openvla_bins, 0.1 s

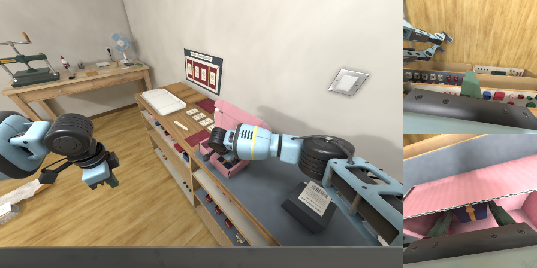R 134 127 687, 33 51 79, -61 -52 60, 84. L -279 156 428, 0 75 66, -50 -58 65, 0. Base. Head 0 41. Camera 583, 0 -75 -66

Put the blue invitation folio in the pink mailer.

128 128 128 128 128 128 196 128 128 128 128 128 128 0 128 128 128 128 128
